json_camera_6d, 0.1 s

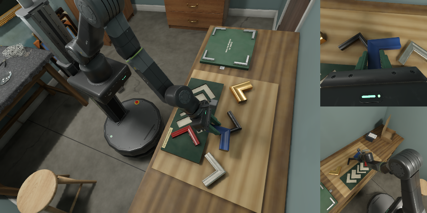R 227 86 693, 72 54 43, -29 80 -53, 32. Base. Camera 1599, -19 -52 -83
{"arm": {"position": [0.227, 0.086, 0.693], "rotation": [0.630, -0.259, -0.732, -0.285, 0.800, -0.528], "gripper": 0.032}, "base": [0.000, 0.000, 0.000]}

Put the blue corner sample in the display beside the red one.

{"arm": {"position": [0.201, 0.075, 0.705], "rotation": [0.642, -0.358, -0.679, -0.122, 0.826, -0.551], "gripper": 0.022}, "base": [0.000, 0.000, 0.000]}
